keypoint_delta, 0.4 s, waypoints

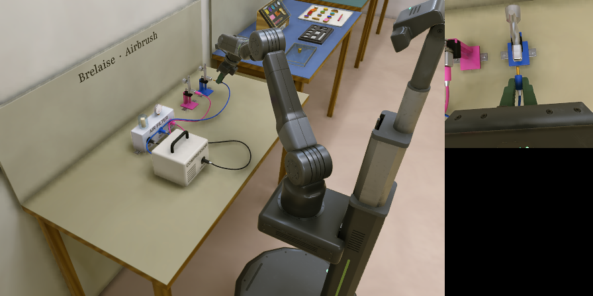R -8 906 1624, -40 89 22, 49 0 87, 12. Base. Camera 998, 0 63 78, 100 -1 0

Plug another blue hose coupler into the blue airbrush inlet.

R490499506508501511496501489 B500500500
